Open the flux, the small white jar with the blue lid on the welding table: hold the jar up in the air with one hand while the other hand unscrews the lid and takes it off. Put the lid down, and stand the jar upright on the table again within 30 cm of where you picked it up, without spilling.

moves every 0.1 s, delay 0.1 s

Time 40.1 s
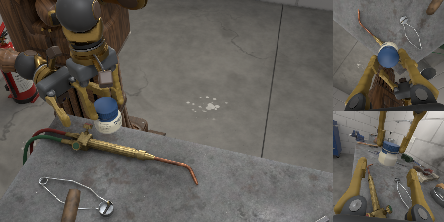C547 R456644391576501435435500424100e345624446 L467635382509599490425500434049e470547461

hold
hold
hold
R501498502
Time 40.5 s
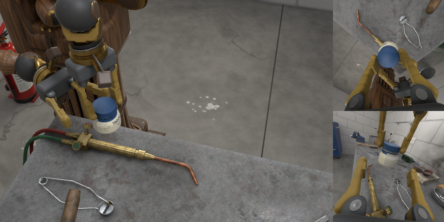C547 R456644390576500435435500424100e344625446 L467635382509599490425500434049e470547461

R501497503
R502497504
hold
hold
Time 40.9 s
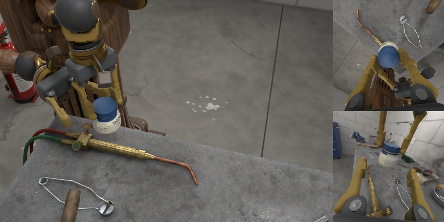C547 R456644391576500435435500424100e344625446 L467635382509599490425500434049e470547461

hold
R508498496
R516498489
R527498480
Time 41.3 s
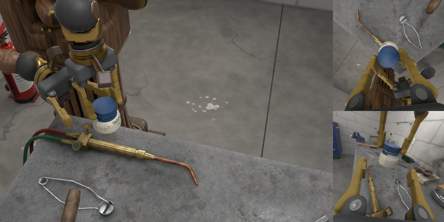C547 R457644390576500435435500424100e345625446 L466635382509599490425500434049e470547461

R532499476
R529499478
R522498484500500500460
R513498491500500500460
